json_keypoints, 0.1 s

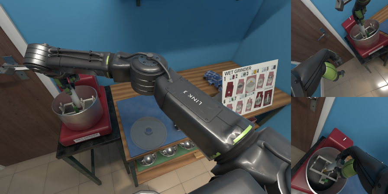R 592 141 267, 0 2 -100, 100 -7 -1, 18, tips 16 30 124, 25 63 125, 6 64 124, -10 43 56, -22 42 51. L 381 357 324, -1 -1 -100, -100 1 1, 21, tips 15 -29 125, 24 -64 125, 6 -65 125, -10 -40 66, -22 -39 59. Base. Head -21 45. Camera 99 -25 627, 66 -25 -71, -35 -94 0
{"right": {"points": [592.1, 139.2, 387.3, 572.4, 142.3, 267.4, 610.7, 139.8, 267.2], "thumb": [15.9, 30.3, 123.7], "index": [24.7, 63.5, 125.3], "middle": [6.4, 64.0, 124.3], "ring": [-10.3, 43.1, 55.9], "little": [-21.8, 41.6, 50.5]}, "left": {"points": [382.3, 358.0, 444.4, 361.2, 357.0, 324.5, 401.7, 356.7, 324.2], "thumb": [14.9, -28.9, 124.5], "index": [23.6, -64.3, 125.5], "middle": [6.2, -64.6, 125.0], "ring": [-10.1, -40.2, 65.8], "little": [-21.7, -39.5, 59.0]}, "base": [0.0, 0.0, 0.000], "head": [-0.361, 0.785]}

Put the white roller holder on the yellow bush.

{"right": {"points": [592.5, 139.2, 366.6, 580.4, 141.8, 246.6, 603.6, 140.3, 246.5], "thumb": [20.1, 57.3, 112.7], "index": [21.5, 47.4, 119.4], "middle": [5.9, 52.9, 119.4], "ring": [-10.5, 43.3, 55.8], "little": [-21.0, 40.8, 51.2]}, "left": {"points": [382.2, 358.0, 444.4, 361.1, 357.1, 324.5, 401.7, 356.8, 324.2], "thumb": [15.0, -29.0, 124.5], "middle": [6.2, -65.2, 124.9], "ring": [-10.1, -40.2, 65.7], "little": [-21.2, -39.5, 59.1]}, "base": [-0.1, 0.0, 0.000], "head": [-0.359, 0.785]}
